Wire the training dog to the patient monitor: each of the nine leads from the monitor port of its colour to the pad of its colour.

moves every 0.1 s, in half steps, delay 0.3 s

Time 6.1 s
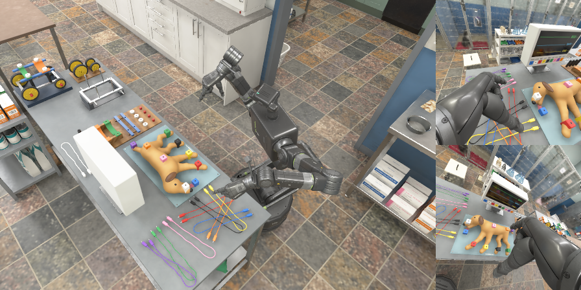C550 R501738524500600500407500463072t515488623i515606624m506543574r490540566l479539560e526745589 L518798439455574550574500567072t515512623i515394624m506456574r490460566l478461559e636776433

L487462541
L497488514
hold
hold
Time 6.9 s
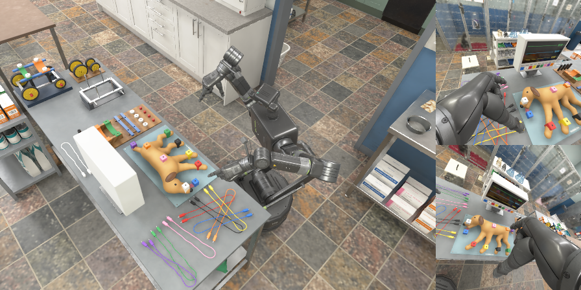C550 R502738524500600500407500463072t515488623i515606624m506543574r490540566l479539560e526745589 L513783451455574550574500567072t515512623i515394624m506456574r490460566l478461559e630763440

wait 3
Rt500503501i500497501 Lt500497501i500503501
Rt500509502i500492502 Lt500492502i500508502
Rt500511501i500489501 Lt500489501i500511501
Rt500511500i500487500 Lt500488500i500513500
Rt500510500i500489500 Lt500490500i500511500
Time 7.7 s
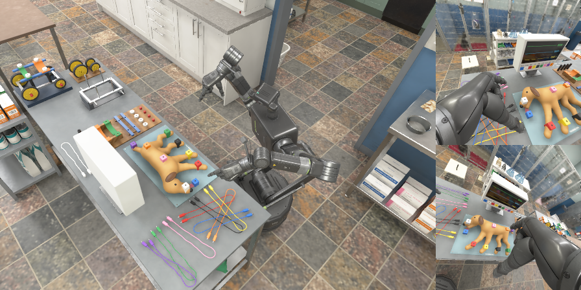C550 R501738524500600500407500463071t515488623i515605624m506543574r490540566l479539560e526745589 L513783451455574550574500567071t515512623i515395624m506456574r490460566l478461559e630763440

Rt500511500i500488500 Lt500490500i500512500
Rt500512500i500487500 Lt500488500i500513500
Rt500511500i500488500 Lt500489500i500512500
Rt500510500i500488500 Lt500490500i500512500
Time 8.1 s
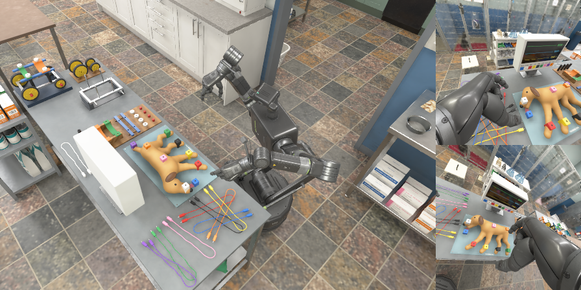C550 R501738524500600500407500463049t515503625i515589625m506543574r490540566l479539560e526745589 L513783451455574550574500567049t515497624i515411625m506456574r490460566l478461559e630763440

Rt500509500i500489500 Lt500491500i500512500
Rt500509500i500495500 Lt500491500i500505500
Rt500499500i500498500 Lt500490500i500505500
Rt501514496i502483495m500500499r500501498l500501498 Lt500494498i500508498
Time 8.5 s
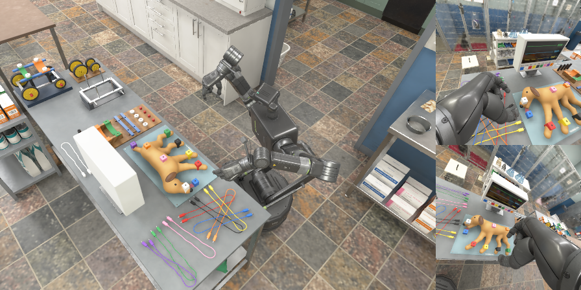C550 R501738524500600500407500463027t515516625i515573626m506543574r490540566l479539560e526745589 L513783451455574550574500567027t515484625i515427626m506456574r490460566l478461559e630763440

Rt500503500i500498500m500500501r500501500l500501499 Lt502478493i504526491m500500497r500500498l501499498
Rt500503501i499503501m500500501 Lt500499500i500501500m500500501r499500500l501500500
Rt500509498i500494498m500500499r500500499l501500500 Lt501489497i501507497m500500499r500500499l500500499
R497502508498500500500t500501500i499503500m500500499r500499500l500500501 L508504499500502500500t499508503i497487504m500500501r500500501l500500501
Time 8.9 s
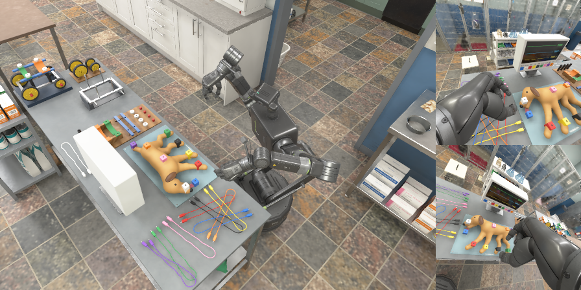C550 R501738524500600500407500463014t515524624i516563625m506543574r490540566l479539560e526745589 L513783451455574550574500567011t515473624i515436625m506456574r490460566l478461559e630763440

R481516523494500496500 L533530482500512500500t499506502m500500501
R465532542490500495500t499495501i499507502m500500501r500500501e458518567 L558556462500522500500m500500501
R453540551490500493500e453526583 L571574451500528500500
R457538549490500495500 L569574453500528500500
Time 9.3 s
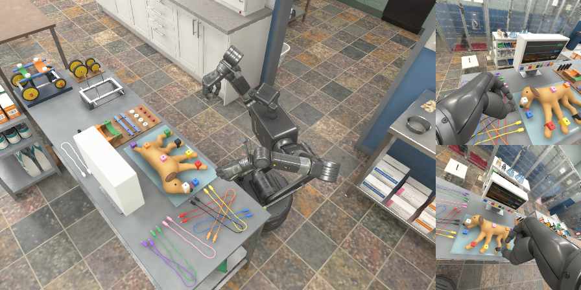C550 R501738525500600500407500463003t516533623i516559624m506543573r490540565l479539559e526745590 L513783451456574550575500566000t516463622i517445623m506456573r490460565l479461559e631763439

R476522532 L560562462498524500500
R493508514 L550552471498520500500
L546546475498518498500e456678469
L550554469500520498500e435686482
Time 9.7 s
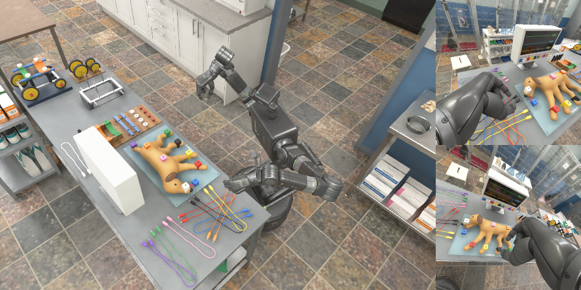C550 R493745532504600493407501463011t515528624i515566626m506543574r490540566l478539560e517749604 L526796443464574557585500553009t515470624i515436625m506456574r490460566l479461559e638788428

L559566458500524498500
R500500504500500498500 L550554467500518498500
R502496506 L527522484
L510500499498502498500
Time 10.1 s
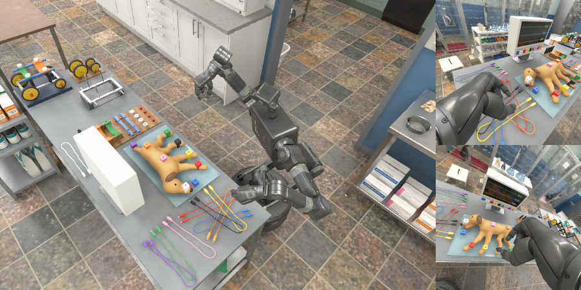C550 R492746534504600492407501463011t515528624i515566626m506543574r490540566l478539560e515750606 L534805438471574560590501543009t515471624i515436625m506456574r490460566l479461559e631822422

hold
hold
hold
hold
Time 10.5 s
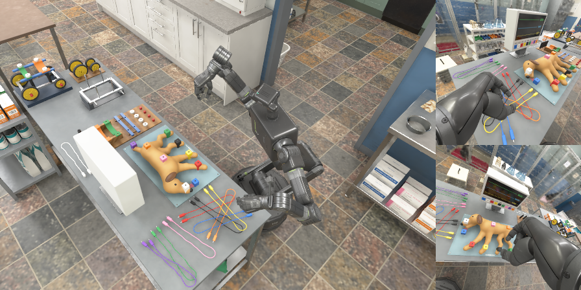C550 R492746534505600492407502463012t515528624i515566626m506543574r490540566l478539560e515751606 L542814432477574563594501534009t515471624i515436625m506456574r490460566l479461559e628835424

R502496504 L502498500
hold
hold
hold
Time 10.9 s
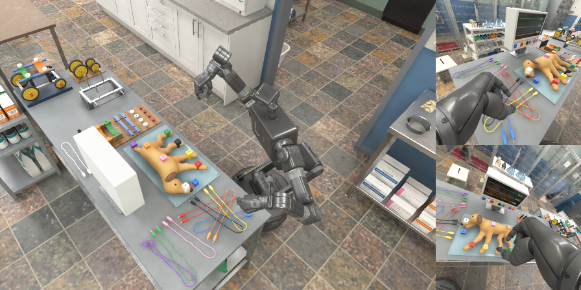C550 R492746534505600492407502463012t515528624i515566626m506543574r490540566l478539560e515751606 L542814432477574563594500534009t515471624i515436625m506456574r490460566l479461559e628835424

hold
B500497503
B501491508
B502484515
B503477522
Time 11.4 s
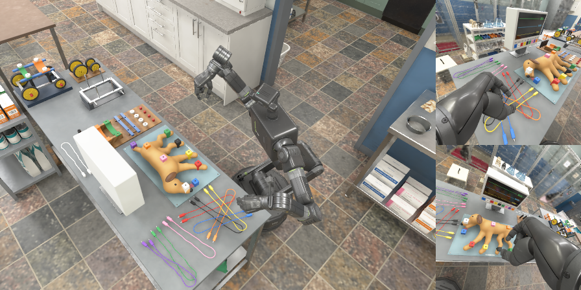C550 R492746534505600492407502463012t515528624i515566626m506543574r490540566l478539560e515751606 L542814432477574563594500534009t515471624i515436625m506456574r490460566l479461559e628835424

B504469528
B505463534
B506456541
B507451547
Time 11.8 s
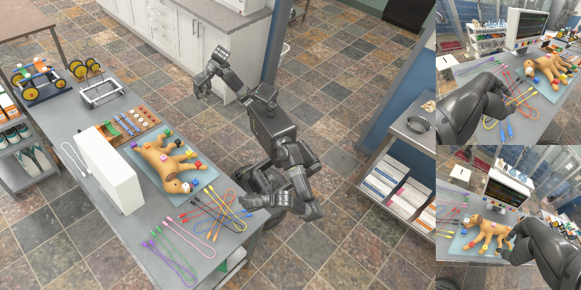C550 R490746534505600493409502459012t515528624i515566626m506543574r490540566l478539560e510751608 L545814435475574562593500538009t515471624i515436625m506456574r490460566l479461559e631835430

B508446551
B509442555
B510438559
B511434562
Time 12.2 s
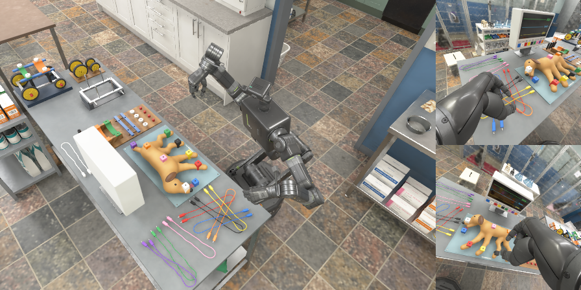C550 R486746537506600493413502450012t515528624i515566626m506543574r490540566l478539560e496751612 L550814443469574559588500547009t515471624i515436625m506456574r490460566l479461559e636835450

B511430565
B511429566
B512428568
B513427569
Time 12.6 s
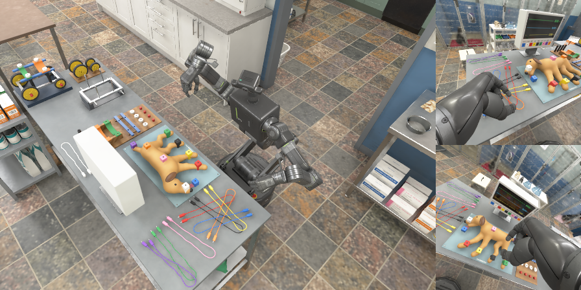C550 R476746539507600494425502434012t515528624i515566626m506543574r490540566l478539560e474751614 L557814459458574552578500563009t515471624i515436625m506456574r490460566l479461559e640835479

B512429568
B511429567
B511431565
B511434563
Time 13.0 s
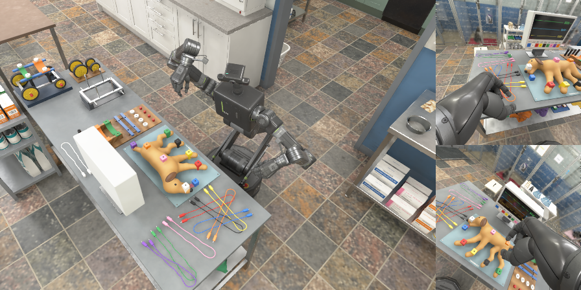C550 R465746540508600496439502421012t515528624i515566626m506543574r490540566l478539560e449751613 L560813478448574542564500577009t515471624i515436625m506456574r490460566l479461559e638835514

B510438559
B509440556
B508445551
B507451546
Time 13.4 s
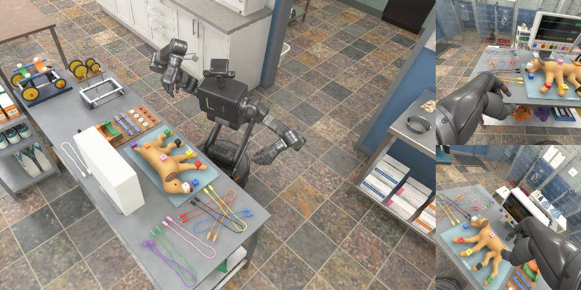C550 R455746539509600497456502410012t515528624i515566626m506543574r490540566l478539560e425751607 L560813496441574531547500588009t515471624i515436625m506456574r490460566l479461559e630835547

B506457541
B505462536
B504468530
B503476523
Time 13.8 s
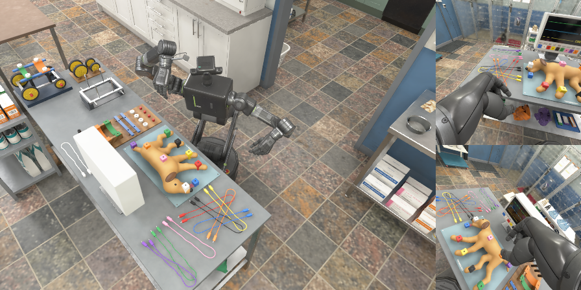C550 R447746536509600499470502404012t515528624i515566626m506543574r490540566l478539560e407750598 L558814510437574522533500594009t515471624i515436625m506456574r490460566l479461559e619835571

B503483516
B502490509
hold
L502498502
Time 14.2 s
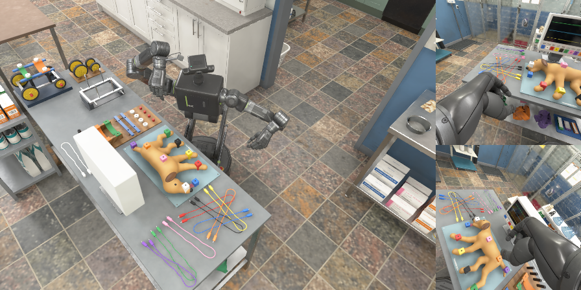C550 R443746533509600500479502402012t515528624i515566626m506543574r490540566l478539560e397751592 L555814518435574516524500597009t515471624i515436625m506456574r490460566l479461559e610835585

hold
hold
hold
hold
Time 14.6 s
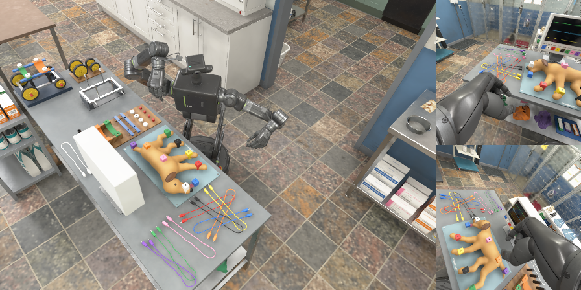C550 R442746532509600500481502402012t515528624i515566626m506543574r490540566l478539560e395750591 L555814519435574515523500597009t515471624i515436625m506456574r490460566l479461559e609835587

hold
hold
R460522499499500492500
R421546493499500486500
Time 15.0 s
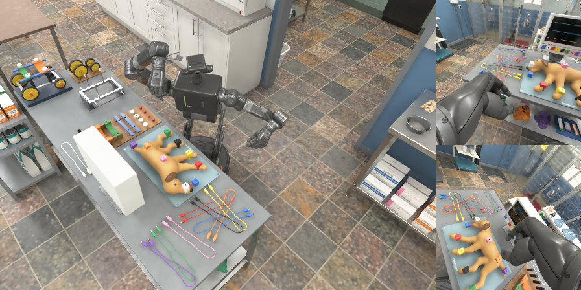C550 R442746533509600500481502402012t515528624i515566626m506543574r490540566l478539560e395751591 L555814519435574515523500597009t515471624i515436625m506456574r490460566l479461559e609835587

R393562489499500480500
R395562489499500480500
R401560488499500480500
R405560490499500482500
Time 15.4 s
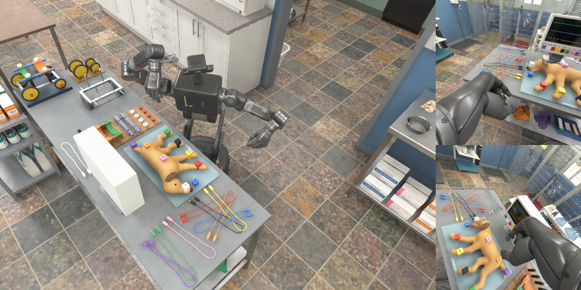C550 R436751532514599500481502402012t515528624i515566626m506543574r490540566l478539560e386755591 L556814519435574515523500597009t515471624i515436625m506456574r490460566l479461559e609835587

R401560490499500482500
R399562488499500480500
R397562489499500480500e440568540
R399562488499500480500
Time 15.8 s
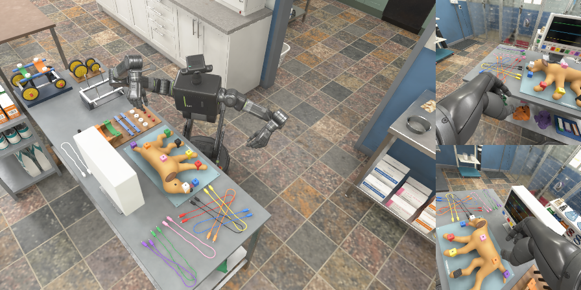C550 R416763529527596499481504402012t515528624i515566626m506543574r490540566l478539560e368770595 L555814519435574515523500597009t515471624i515436625m506456574r490460566l479461559e609835587

R401560490497500482500
R403560490497500482500
R403560488499500482500
R403560488499502482500
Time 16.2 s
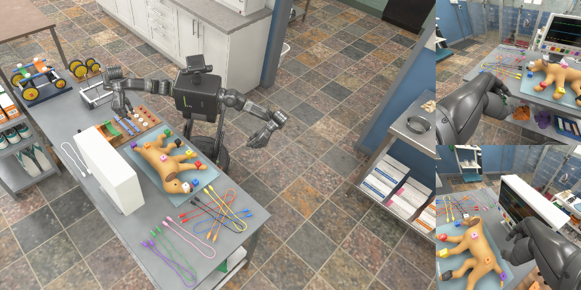C550 R399774526538592498482506402012t515528624i515566626m506543574r490540566l478539560e355784602 L555814519435574515523500597009t515471624i515436625m506456574r490460566l479461559e609835587

R403560488497508486500
R403562490495514492500
R405560492496516496500
R405560492496518498500e488522529
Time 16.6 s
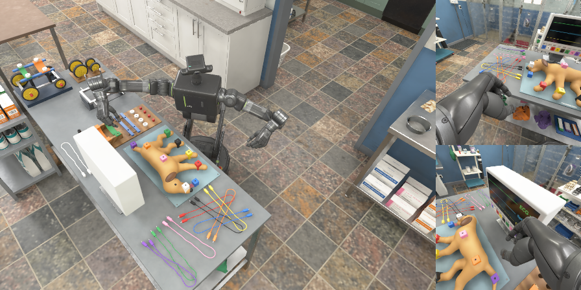C550 R378788523551586497483507402012t515528624i515566626m506543574r490540566l478539560e349795609 L555814519435574515523500597009t515471624i515436625m506456574r490460566l479461559e609835587

R407562488496520500500
R409566486496520500500
R415570483496520500500
R419572481496520498500
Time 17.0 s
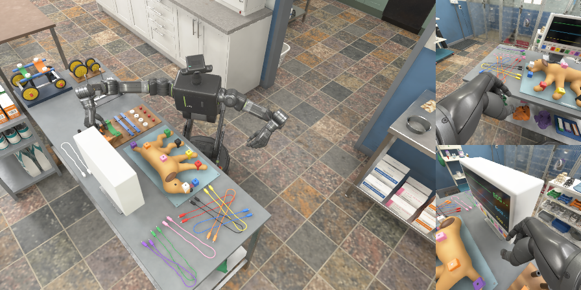C550 R359800520554583490473505404012t515528624i515566626m506543574r490540566l478539560e346802614 L555814519435574515523500597009t515471624i515436625m506456574r490460566l479461559e609835587

R424578479496520498500
R432582476496520498500
R442586472496518500500
R452592469496520500500
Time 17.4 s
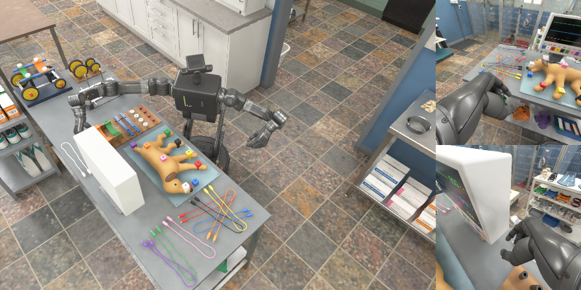C550 R341815516553583480460503408012t515528624i515566626m506543574r490540566l478539560e345806617 L555814519435574515523500597009t515471624i515436625m506456574r490460566l479461559e609835587

R462594466496520500500
R470592468496518498500
R482574475496512498500
R497554484498506500500e501512490
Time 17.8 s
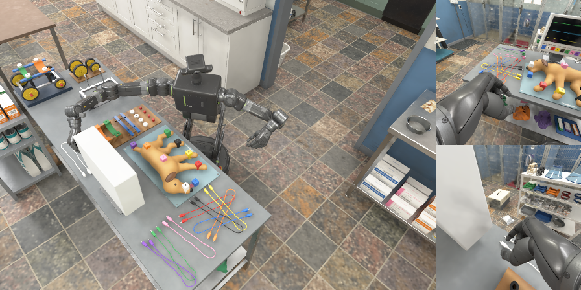C550 R328832510550582472449502414012t515528624i515566626m506543574r490540566l478539560e345812616 L555814519435574515523500597009t515471624i515436625m506456574r490460566l479461559e609835587

R503532492
R506516498
R504504500
hold
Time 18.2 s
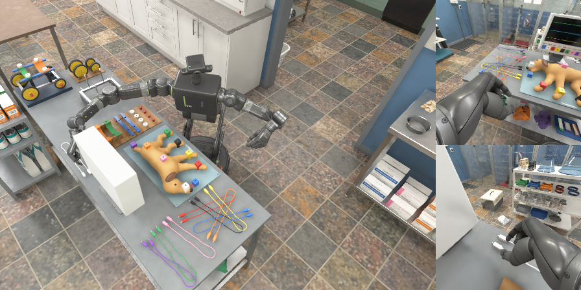C550 R324848504548580466441500419012t515528624i515566626m506543574r490540566l478539560e345817613 L555814519435574515523500597009t515471624i515436625m506456574r490460566l479461559e609835587

hold
R500498502
hold
R507506492
